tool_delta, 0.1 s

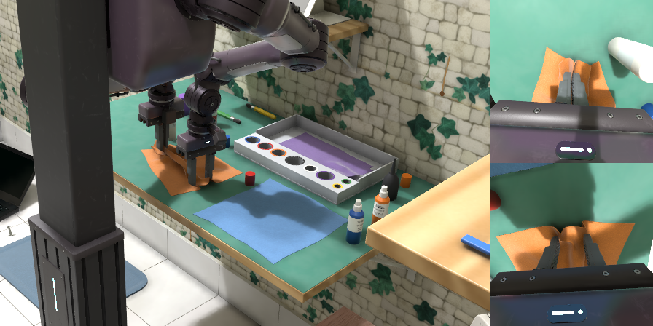R -68 838 1466, -1 100 -1, -80 -1 -60, 37. L -177 827 1614, 0 100 0, 78 0 62, 2. Base. Camera 852, 2 48 88, 100 -5 0

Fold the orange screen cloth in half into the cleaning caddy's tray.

R501498503501500500490 L500500501500500500498
